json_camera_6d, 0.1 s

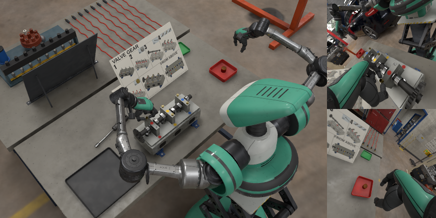R 383 -315 1682, 2 61 79, -43 -71 55, 23, tips 15 21 125, 15 73 125, 6 44 74, -10 40 66, -21 39 59. L -78 44 1538, 2 62 79, -93 30 -22, 8, tips 19 -30 107, 19 -62 108, 7 -44 64, -10 -42 57, -22 -41 52. Base. Camera 1404, -2 -61 -80
{"right": {"position": [0.383, -0.315, 1.682], "rotation": [-0.901, 0.355, -0.248, -0.433, -0.711, 0.554], "gripper": 0.023, "thumb": [0.015, 0.021, 0.125], "index": [0.015, 0.073, 0.125], "middle": [0.006, 0.044, 0.074], "ring": [-0.010, 0.040, 0.066], "little": [-0.021, 0.039, 0.059]}, "left": {"position": [-0.078, 0.044, 1.538], "rotation": [0.374, 0.727, -0.576, -0.927, 0.303, -0.219], "gripper": 0.008, "thumb": [0.019, -0.030, 0.107], "index": [0.019, -0.062, 0.108], "middle": [0.007, -0.044, 0.064], "ring": [-0.010, -0.042, 0.057], "little": [-0.022, -0.041, 0.052]}, "base": [0.000, 0.000, 0.000]}

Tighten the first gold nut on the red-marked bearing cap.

{"right": {"position": [0.384, -0.315, 1.682], "rotation": [-0.901, 0.356, -0.248, -0.433, -0.711, 0.554], "gripper": 0.023, "thumb": [0.015, 0.021, 0.125], "index": [0.015, 0.073, 0.125], "middle": [0.006, 0.044, 0.074], "ring": [-0.010, 0.040, 0.065], "little": [-0.021, 0.039, 0.060]}, "left": {"position": [-0.079, 0.044, 1.537], "rotation": [0.748, 0.518, -0.415, -0.663, 0.599, -0.448], "gripper": 0.008, "thumb": [0.018, -0.031, 0.107], "index": [0.018, -0.063, 0.108], "middle": [0.007, -0.044, 0.070], "ring": [-0.010, -0.041, 0.063], "little": [-0.021, -0.039, 0.057]}, "base": [0.000, 0.000, 0.000]}
